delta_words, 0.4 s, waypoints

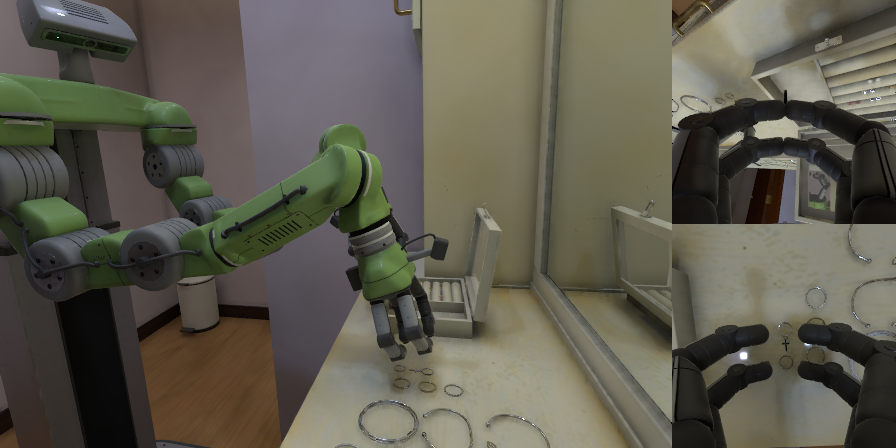R 98 274 474, 34 93 -10, -29 0 -96, 22, tips 18 -19 131, 18 19 130, -18 19 131, -18 -18 131. L 81 210 642, 27 86 -43, 70 13 70, 0, tips 18 7 131, 18 -6 130, -18 -6 131, -18 6 131. Camera 311, -1 20 98, 100 5 0

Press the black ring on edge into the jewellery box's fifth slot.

R right 1 down 1 near 1 ccw 1 tipright 1t500499500i500500500m500500500r500500500 L right 20 down 13 away 22 tipaway 12 cw 24 tipright 4t500497499i500504498m500504498r500496498
